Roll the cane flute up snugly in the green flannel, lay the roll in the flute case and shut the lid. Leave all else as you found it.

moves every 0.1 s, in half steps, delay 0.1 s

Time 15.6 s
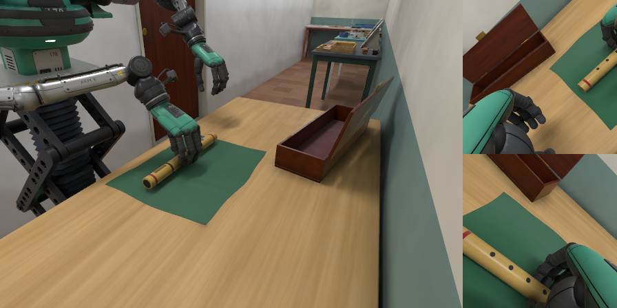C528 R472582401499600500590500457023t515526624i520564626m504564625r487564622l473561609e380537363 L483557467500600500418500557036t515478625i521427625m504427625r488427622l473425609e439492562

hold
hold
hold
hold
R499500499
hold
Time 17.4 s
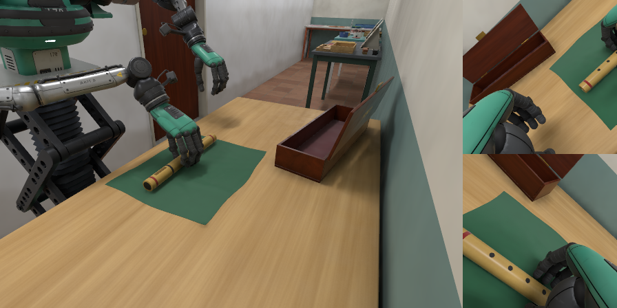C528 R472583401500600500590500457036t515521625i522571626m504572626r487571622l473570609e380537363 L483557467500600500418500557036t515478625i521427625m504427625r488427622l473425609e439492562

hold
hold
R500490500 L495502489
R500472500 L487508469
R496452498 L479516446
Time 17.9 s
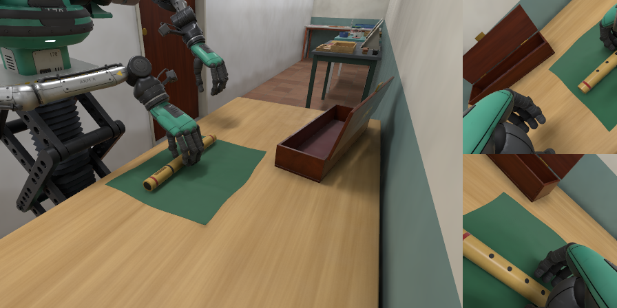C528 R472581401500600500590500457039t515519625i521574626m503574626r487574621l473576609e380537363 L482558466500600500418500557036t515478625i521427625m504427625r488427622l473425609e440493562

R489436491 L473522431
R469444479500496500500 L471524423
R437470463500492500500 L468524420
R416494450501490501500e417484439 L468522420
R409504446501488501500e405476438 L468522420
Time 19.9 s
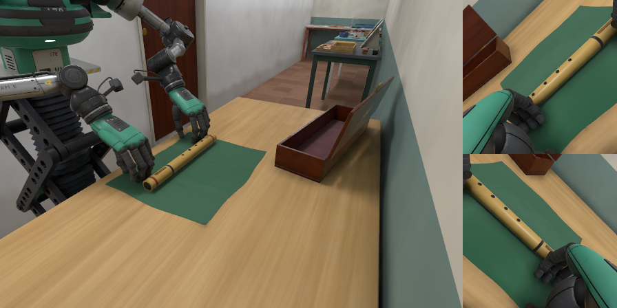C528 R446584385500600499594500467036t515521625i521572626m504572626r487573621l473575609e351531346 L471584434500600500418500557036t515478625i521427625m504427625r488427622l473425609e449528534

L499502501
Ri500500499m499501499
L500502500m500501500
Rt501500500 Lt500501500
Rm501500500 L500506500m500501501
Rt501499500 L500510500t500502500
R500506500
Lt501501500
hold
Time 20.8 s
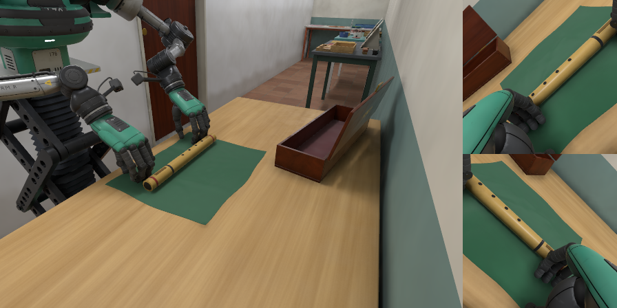C528 R446584386500600500594500467036t515521624i521572625m504573625r487573621l473575609e351531346 L471584434500600500418501557036t515479624i521428625m504428625r488427622l473425609e449529533

Lm500499501
Rt501502500i500499500m500498500r500498500l500497500 Lt501498500i500502500m500502500r500503500l500503500
Rt501504500i500497500m500496500r500496500l500495500 Lt500495500i500504500m500505500r500505500l500505500
Rr500496500l500495500 Lr500505500l500505500
Rt501504500i500497500m500496500r500496500l500495500 Li500504500m500504500r500505500l500505500
Rt500504500i500497500m500496500r500496500l500495500 Lt501495500i500504500m500504500r500505500l500505500
Rt500504500i500497500m500496500r500496500l500495500 Lt501495500i500504500m500504500r500505500l500505500
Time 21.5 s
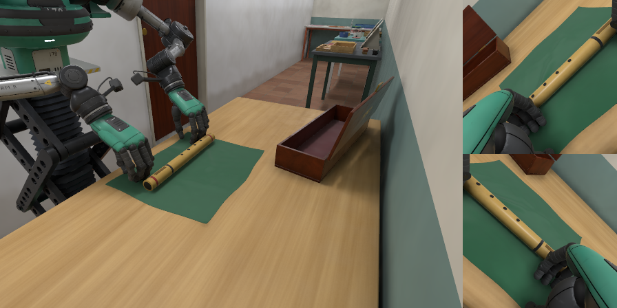C528 R446584386500600500594500467031t515523624i521569625m504569625r487569621l472569609e351531346 L470584434500600500418500557030t514478624i521431625m504433625r488432622l472430609e449529533

Rt500505500i500497500m500496500r500496500l500495500 Lt501494500i500504500m500504500r500505500l500505500
Rt501505500i500497500m500496500r500496500l500495500 Lt501493499i500504500m500504500r500505500l500505500
Rt501505500i500497500m500496500r500496500l500495500 Lt501493499i500504500m500504500r500505500l500505500
Rt501506500i500497501m500496501r500496500l500495500 Lt501492499i500504500m500504500r500505500l500505500
Rt501506500i500497501m500496501r500496500l500495500 Li500504500m500504500r500505500l500505500
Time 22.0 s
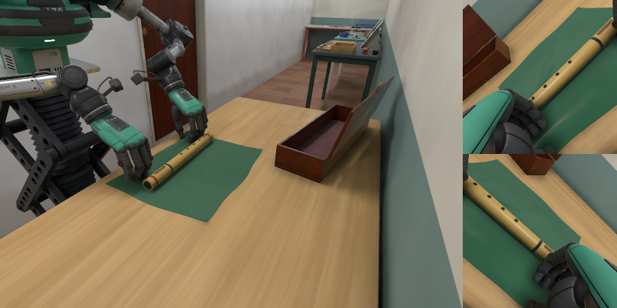C528 R445584386500600500594500467022t514526625i521565625m504562625r487562621l472561609e351531346 L471584434500600500418500557020t514473624i521437625m504439625r488440622l472438609e449529533

Rt500506500i500495500m500495500r500496500l500495500 Lt500496500i500504500m500504500r500505500l500505500
Rt500506500i500494500m500494500r500496500l500495500 Lt500496500i500504500m500504500r500505500l500505500
Rt500506500i500494500m500494500r500496500l500495500 Li500504500m500504500r500505500l500505500
Rt500507500i500494500m500495500r500496500l500495500 Lt500495500i500504500m500504500r500506500l500505500
Rt500507499i500493499m500494499r500495500l501495500 Lt500495500i500504500m500504500r500505500l501505500
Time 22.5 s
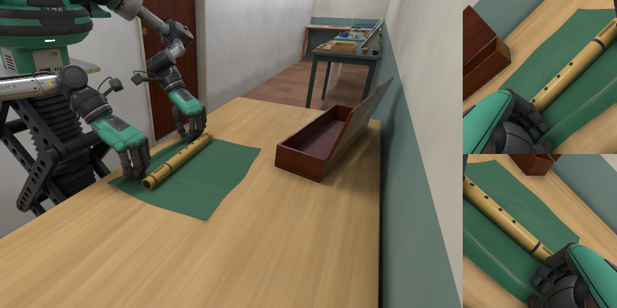C528 R446584386500600500594500467008t515534625i521558626m504555626r487556621l472554609e351531346 L471584434500600499418500557009t515468624i521443625m504445625r488448622l472446609e449529533

Rt500507499i500493499m500494499r500495500 Lt500494500i500504500m500504500
Rt500507500i500494500m500495500r501495500 Lt500493500i500505500m500504500
Rt500504500i500495499r501495500 Lt501493500i500505500m500505500
Rt500501499i500494498 Lt501491499i500506499
Rt501509497i500495498m500497498r500498500 Lt501490499i500506498
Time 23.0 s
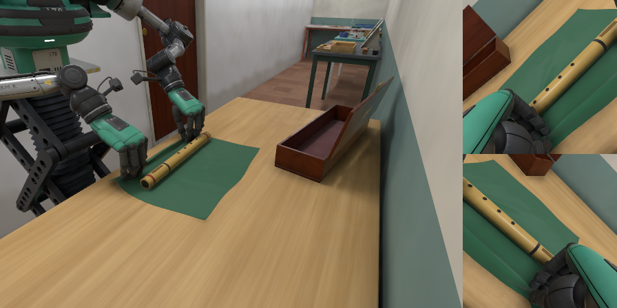C528 R446584386500600500594500467000t515539626i521552626m504549626r488549622l473549609e351531346 L470584434500600500418500557001t514465626i521448626m504451625r488453622l473451609e449529533

Rt501515495i499493497m500496497 Lt501489499
Rt502520493i499491497m500495497 Lt501491498i500502500
Lt501486495i499505498m500503499
Lt502481493i499509497m500505498
Lt502478492i499509496
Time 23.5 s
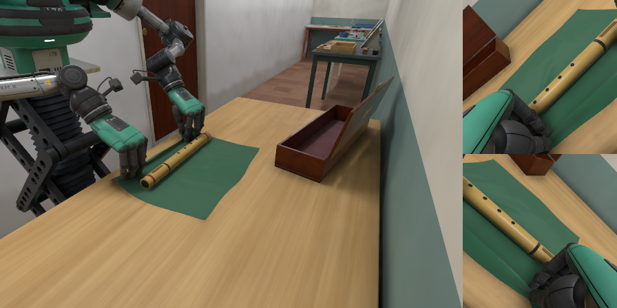C528 R445584386500600500594500467000t515540625i521552626m504549626r488547622l473549609e351531346 L470584434500600500418500557000t514463627i522450626m504452626r488453622l473451609e449528533

hold
Lm501504498
R501504499 L504508502
R503492497 L506494500
R507478496 L510478499
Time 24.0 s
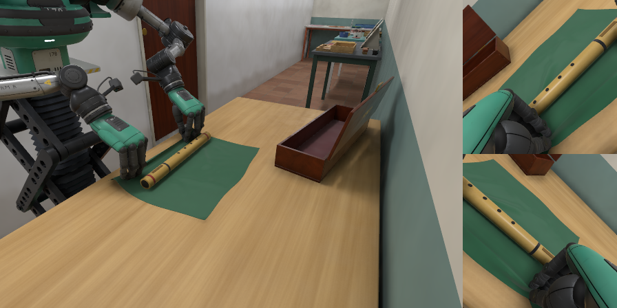C528 R446584386500600500594500467000t515540625i522551626m504548626r488547622l473549609e351531346 L470584434500600500418500557000t515463626i522451625m504453626r488453622l473451609e449529533

R510468493 L513466496
R512466492 L513466493
R516468490 L516468490
R520472489 L523472489
R530480485 L530480485
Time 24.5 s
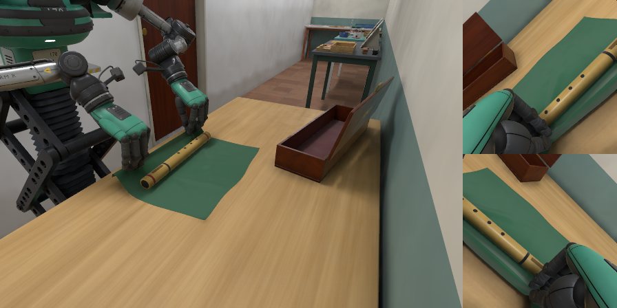C528 R448577384500600500594500467000t515540625i522551626m504548626r488547622l473549609e354530345 L474577432500600500418500557000t515462626i522451625m504453626r488453622l473451609e451527532

R537488481 L537488481
R540494478 L540496481
R541498480e527494502 L541498480
R540500478 L541500480
R540504478 L541502480
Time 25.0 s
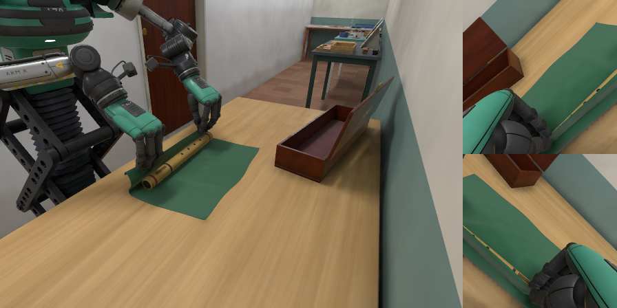C528 R457574380499600500594501467000t515540625i522551626m504548626r488547621l473549609e360529346 L482574428499600500418499557000t515462626i522451625m504453626r488453622l473451609e454526527

R540508478 L540506478e512498475
R539512480 L539512480
R533520482 L534520484
R526526486 L529526487
R517528492 L517528492
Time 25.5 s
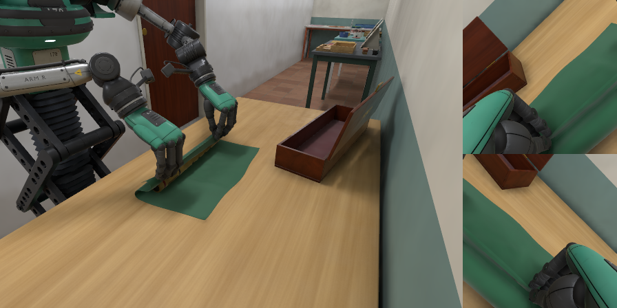C528 R469576374499600500594501467000t515540625i522551626m504548626r488547621l473549609e367529348 L494576422499600500418499557000t515462626i522451625m504453626r488453622l473451609e456527520

R509526495 L507526496
R501516499 L501516499
R500506500
hold
hold
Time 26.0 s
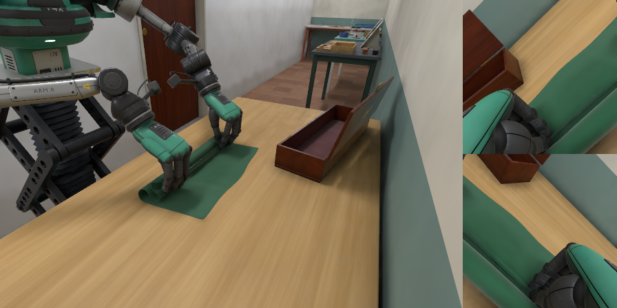C528 R471582372499600500594500467000t515540625i522551626m504548626r488547621l473549609e369530350 L496581420499600500418499557000t515462626i522451625m504453626r488453622l473451609e455528518

R501500499t502517494 L503502500t502480493
R504500499t501510496i499498498m500501499r499505501l498505501 L506502497t501488496i498503499m500499499r499495500l498495501
R507500496t500497499i499510501m500512500r500510500l498512501 L507500496t501501498i499491500m500490499r500490500l498490501
R507500496t500487500i499510499m500516500r499522502l500516500 L507498496t500511499i500482501m500485500r499479502l499484500
R507498496t500484500i500516500m501513499r500517501l500514500 L507498496t500514499i500484500m500481500r500484501l501484499
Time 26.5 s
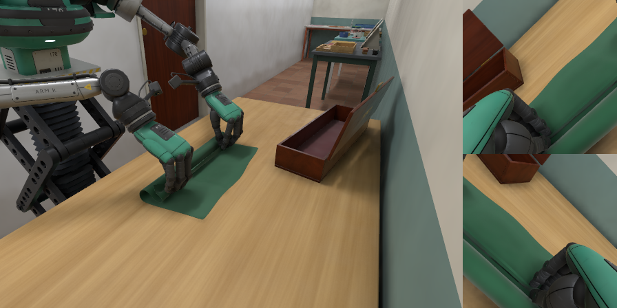C528 R472582372500600500594500467000t515541624i521554626m503552625r487551622l471554610e369531350 L497582420499600500418499557000t515461625i521448626m504450625r487448622l471447610e456529517

R507496496i500510499m500509500r500510499l501507499 L507496496m500488500r500490499
R507492496i500505500m500505500l501506500 L507492496t500505500m500494500
R506486497t500499500 L507486496
R504472499 L504472499l500499500
R501460499 L500460500
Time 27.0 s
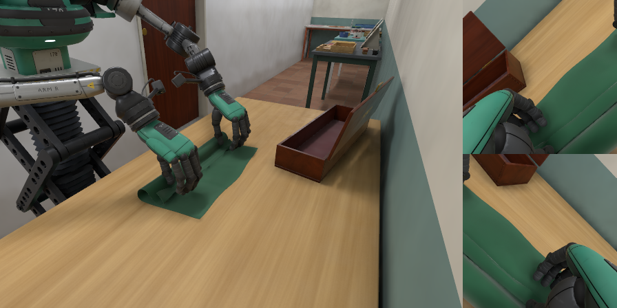C528 R474581371500600500594500467026t515526624i521568625m504567625r487567621l472568609e371530350 L499581419499600500418500557027t515474624i521432626m504432625r487433621l472431609e456528516

R496450501 L496450501i500501499
R490450504e499482484 L491448503
R493468504 L493468504
R499490501 L497490503
L500498500500502500500
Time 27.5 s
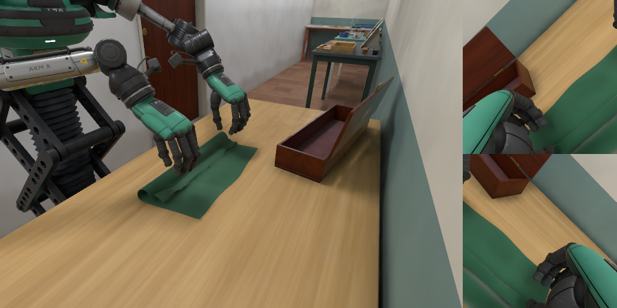C528 R473569371500600500594500467026t515526624i521567626m504568625r487568621l473570610e371526348 L498569419500600500418500557026t515474624i521433625m504432625r487432621l472430609e458525517

hold
hold
R499498501
hold
Rt504502500i500505500
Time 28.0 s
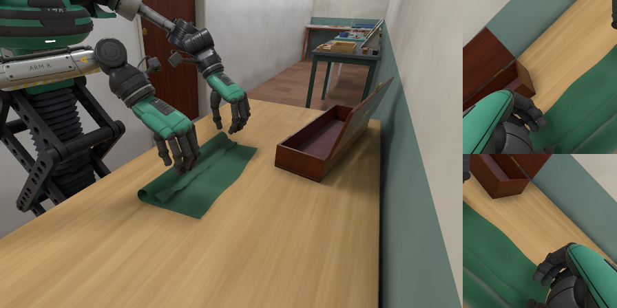C528 R473569371500600500594500467026t515526624i521567626m504568625r487568621l473570610e371526348 L498569419500600500418500558026t515474624i521433625m504432625r487432621l472430609e458525517

Rt528515497i501519501m500513504r500506502l499501500
Rt547534485i503546493m500542503r499521503l496511499
Rt546551469i505564477m500570487r497552495l492525496
Rt520558457m501566476r496563480l490540485
Rt494548463m501539479r497551475l492537481
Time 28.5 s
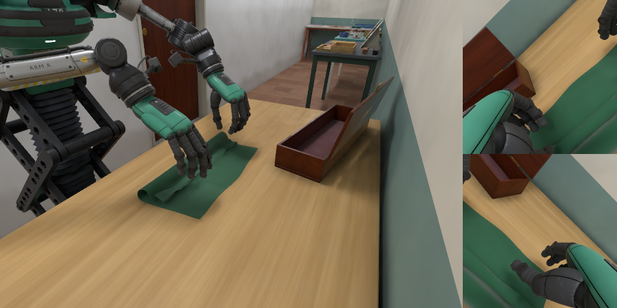C528 R473569371500600500594500467043t568566604i525624614m504624623r485605623l467588608e371526348 L498569419500600500418500558026t515474624i521433625m504432625r487432621l472430609e458525517

Rt488527478i501509492m501514489r498526481l496525483
Ri501507492m500507493r499511490l498513489
Rt495502500l499506493
Rt514492500l500502498
Rt514493500i500501499l500501498
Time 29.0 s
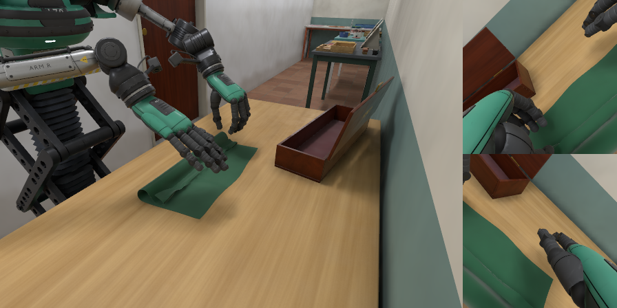C528 R473569371500600500594500467030t557603575i527643597m504652603r482645598l460622587e371526348 L498569419500600500418500558026t515474624i521433625m504432625r487432621l472430609e458525517

Rt514493499m500501499r500501499l500502498
Rt513492498
Rt513491498r500501499
Rt511492498r500502498l499501498
Rt510492498l499501498
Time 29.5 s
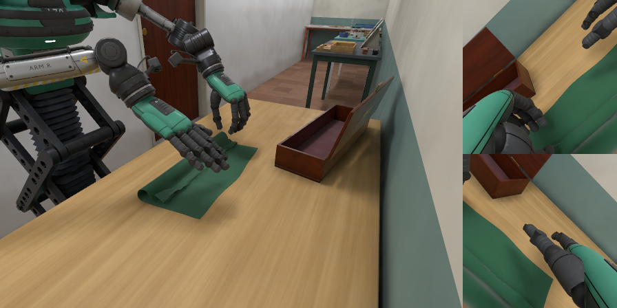C528 R473569371500600500594500467042t579591574i527643597m504654602r482646596l461623585e371526348 L498569419500600500418500558026t515474624i521433625m504432625r487432621l472430609e458525517

Rt510491498r500502498
Rt511489497l500502498
Rt511489497r500502498l500502498
Rt511489495r500500501
Rt511489494r500499501l500501498
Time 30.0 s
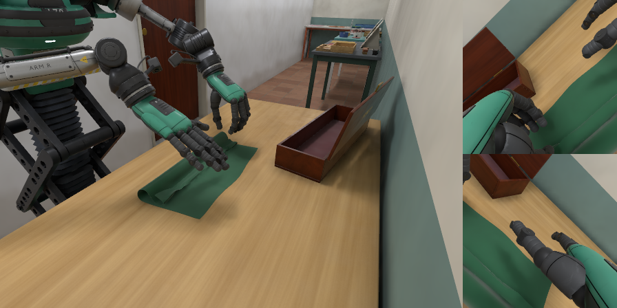C528 R473569371500600500594500467058t596575569i527643597m504654602r482649593l460623585e371526348 L498569419500600500418500558026t515474624i521433625m504432625r487432621l472430609e458525517

Rt509487496r500500499l500501498
R496504510499498496500t508487496r500499501 L501498510t500506500i500493500m500494500r500494500l500494500e503490511
R491510528497496489500t507487497r500498503l499501498 L502494528500504500500t500511500i500488500m500488500r500488500l500488500
R483518549496492482500t507489495 L502488545500506500500t500516500i500484500m500484500r501487500l501487500
R479522565495490477500t506490494r500498502 L501486559500508500500r500488500
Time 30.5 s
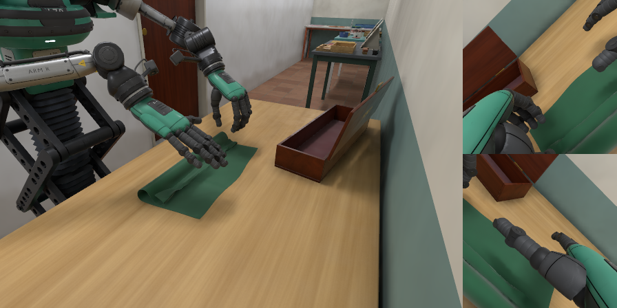C528 R473570374504600499595496469075t609558563i527643597m504654602r482647595l460622586e369528348 L499568422500600500419500559037t515479624i521427625m504427625r487427622l472424609e458523520

R477526572493488476500t506487495r500501499l500502498 L504484565500510500500r500493500
R478526573495488474500t505486495r500501499 L504484568500510500500l500498500
R478528573495488474500t505485495r500499500 L504484565500510500500l500498500
R477528572495488474500t504485494r500501498l500501498 L504484565501510501500l500498500
R476528570495488474500t504486493r500501499l500501498e473532526 L504486568501510501500l500498500
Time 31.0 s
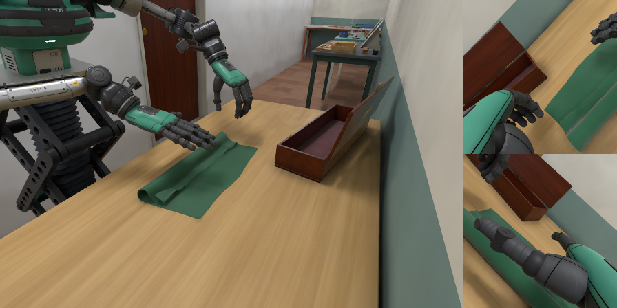C528 R468577392527596495594473479094t618540555i527643597m504654602r482646597l460623585e361536352 L500564439501600500425501566060t515491624i521416625m504415625r487415621l473415609e455517537

R479530567495490474500t503485493r500500501e474530528 L506484567499510501500
R483536552496492479500t502485493l499501498 L504484562499510501500
R489548532t501485493r500501499 L503486555500508500500
R495542515500498497500t500485493 L503490538500506500500
R498520504t500487493l500502498 L502496517
